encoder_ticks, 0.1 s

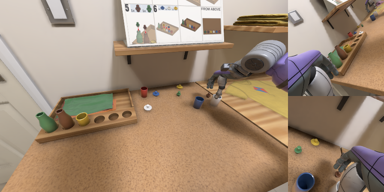R joints 132 90 -86 108 -115 70 -133, 513 -474 102, 4 -1 -100, 91 -42 4, 67, tips 15 6 124, 23 87 125, 7 88 125, -10 40 66. L joints 125 109 -89 111 138 -52 -61, 414 389 98, 24 -24 -94, -66 67 -34, 51, tips 15 -14 124, 21 -80 125, 4 -80 125, -13 -81 122. Torso joints 257. Base. Head -17 36. Camera 213 -26 374, 77 -24 -59, -29 -96 0
3545,3071,1068,3281,741,2843,532,67,15,6,124,23,87,125,7,88,125,-10,40,66,3467,3293,1040,3313,3613,1458,1355,51,15,-14,124,21,-80,125,4,-80,125,-13,-81,122,257,0,0,2048,1854,2458

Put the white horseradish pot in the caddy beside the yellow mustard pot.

3519,3077,1064,3219,740,2805,503,63,15,9,124,23,85,125,7,87,125,-10,40,66,3467,3293,1040,3313,3613,1458,1355,51,15,-14,124,21,-79,125,4,-80,125,-13,-80,122,257,0,0,2048,1854,2458
